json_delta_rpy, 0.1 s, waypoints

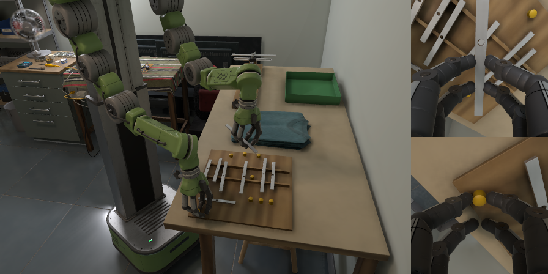R 612 -163 28, 19 2 -98, -7 100 0, 14, tips 18 -15 147, 18 15 147, -18 10 147, -18 -9 147. L 590 104 166, -1 0 -100, 32 95 -1, 7, tips 19 12 146, 18 -11 146, -18 -11 146, -18 12 146. Base. Camera 1196 -674 827, -61 58 -54, 71 71 -4

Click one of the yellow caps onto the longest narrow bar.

{"right": {"position": {"x": 1.4, "y": 0.6, "z": 45.6}, "rotation": {"roll": 0.0, "pitch": -0.3, "yaw": 0.0}, "grip": 0.00, "thumb": {"thumb_x": 0.0, "thumb_y": 3.0, "thumb_z": -1.2}, "index": {"index_x": 0.0, "index_y": -3.9, "index_z": -2.1}, "middle": {"middle_x": 0.0, "middle_y": -4.4, "middle_z": -1.9}, "ring": {"ring_x": 0.0, "ring_y": 4.4, "ring_z": -1.9}}, "left": {"position": {"x": 0.6, "y": -0.1, "z": 0.7}, "rotation": {"roll": 0.5, "pitch": -0.2, "yaw": -0.8}, "grip": 0.00, "thumb": {"thumb_x": 0.0, "thumb_y": -11.0, "thumb_z": -5.0}, "index": {"index_x": 0.0, "index_y": 16.1, "index_z": -7.1}, "middle": {"middle_x": 0.0, "middle_y": 16.0, "middle_z": -7.0}, "ring": {"ring_x": 0.0, "ring_y": -17.2, "ring_z": -7.2}}, "base": {"forward": 0.0, "left": -0.2, "turn_left": 0.0}}
